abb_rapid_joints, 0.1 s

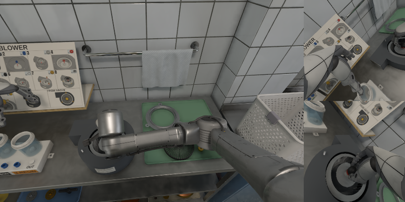R joints 55 12 -75 110 22 -87 71, 508 163 105, -1 0 -100, 88 48 0, 23, tips 15 30 135, 26 70 135, 7 68 136, -11 47 60. L joints 32 106 -40 128 82 -39 26, 532 441 278, 1 0 -100, -94 34 -1, 104, tips 9 10 133, 25 -112 135, 6 -113 135, -11 -113 131. Torso joints 749. Base. Camera 136 -3 663, 72 -7 -69, -9 -100 0
T_ROB_R: MoveAbsJ [55.3,12.4,-74.6,109.6,21.6,-86.9,70.8], vmax, fine, tool0;
T_ROB_R: g_MoveTo 23.3;
T_ROB_R: Set_thumb [15.1,29.7,134.7];
T_ROB_R: Set_index [26.3,70.1,135.3];
T_ROB_R: Set_middle [6.9,68.3,135.6];
T_ROB_R: Set_ring [-10.7,46.8,60.4];
T_ROB_L: MoveAbsJ [32.4,106.4,-40.3,128.5,81.9,-38.6,26.1], vmax, fine, tool0;
T_ROB_L: g_MoveTo 103.7;
T_ROB_L: Set_thumb [8.8,10.0,133.1];
T_ROB_L: Set_index [24.9,-112.4,134.9];
T_ROB_L: Set_middle [6.5,-112.6,135.3];
T_ROB_L: Set_ring [-11.3,-113.3,131.3];
Set_torso [749.0];
Set_base [0.0,0.0,0.0];

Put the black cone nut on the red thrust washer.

T_ROB_R: MoveAbsJ [55.6,12.7,-74.8,109.8,22.1,-86.2,69.7], vmax, fine, tool0;
T_ROB_R: g_MoveTo 24.1;
T_ROB_R: Set_thumb [15.3,29.9,134.6];
T_ROB_R: Set_index [25.9,71.1,135.5];
T_ROB_R: Set_middle [6.9,69.1,135.7];
Set_base [-0.1,0.1,0.0];
